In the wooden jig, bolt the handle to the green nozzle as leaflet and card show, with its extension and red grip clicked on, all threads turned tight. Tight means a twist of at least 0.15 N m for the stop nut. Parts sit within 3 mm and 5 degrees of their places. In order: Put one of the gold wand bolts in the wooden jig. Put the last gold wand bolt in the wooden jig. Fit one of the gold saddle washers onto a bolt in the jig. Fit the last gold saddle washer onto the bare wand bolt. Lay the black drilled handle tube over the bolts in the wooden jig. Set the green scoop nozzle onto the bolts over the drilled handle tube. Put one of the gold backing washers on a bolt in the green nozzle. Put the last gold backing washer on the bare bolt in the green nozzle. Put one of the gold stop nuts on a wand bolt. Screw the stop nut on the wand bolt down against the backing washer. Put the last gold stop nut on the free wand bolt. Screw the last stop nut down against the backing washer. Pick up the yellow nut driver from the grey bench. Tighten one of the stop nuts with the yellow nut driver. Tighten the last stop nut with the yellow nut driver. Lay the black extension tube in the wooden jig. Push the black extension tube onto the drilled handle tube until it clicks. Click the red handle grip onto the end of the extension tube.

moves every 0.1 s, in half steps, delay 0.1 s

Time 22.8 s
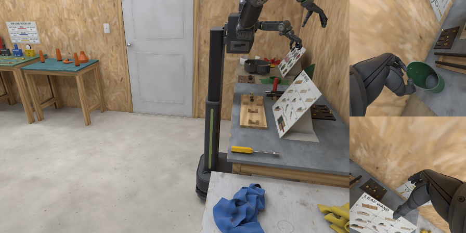C526 R681543615500600500597500476081t513490603i518589604m503590605r489590602l476588586e592501583 L717600734509599495428510569012t515478591i514443592m505464562r491466556l482467550e654563812

L470454638499488502500e386336521
L464458639499488502500e381358504
L461462639498486503500e386396494
L463464630496486502500
L467468616498488503500
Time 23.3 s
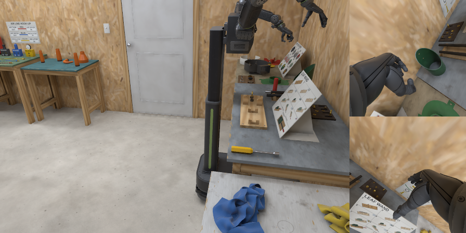C526 R681543615500600500597500476081t513490603i518589604m503590605r489590602l476588586e592501583 L711591764509599494423510562012t515478591i514443592m505464562r491466556l482467550e630531817

L475478582
hold
L493498515
L499500502500500500500
L498500499
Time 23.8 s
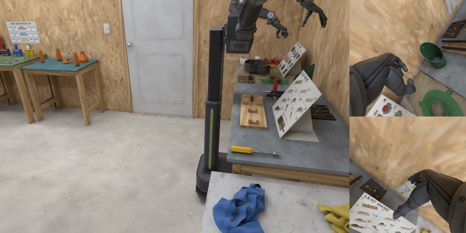C526 R681543615500600500597500476081t513490603i518589604m503590605r489590602l476588586e592501583 L707587777508599494420510559012t515478591i514443592m505464562r491466556l482467550e618527817

hold
hold
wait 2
L497498498
hold
hold
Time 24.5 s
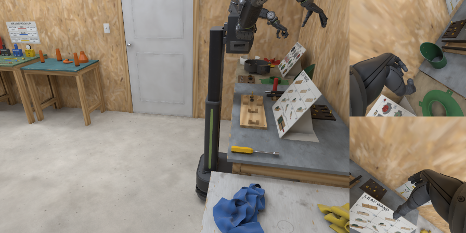C526 R681543615500600500597500476081t513490603i518589604m503590605r489590602l476588586e592501583 L707587777509599493420511559012t515478591i514443592m505464562r491466556l482467550e618527817

L496500499
hold
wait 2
B500499498
B500496492
B500492482
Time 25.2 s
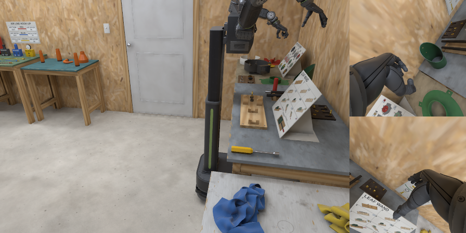C526 R681543615500600500597500476081t513490603i518589604m503590605r489590602l476588586e592501583 L707587776508599493420511559012t515478591i514443592m505464562r491466556l482467550e618527816

L496496495 B500486471
B499481461
B499476452
B499473443
B498469436
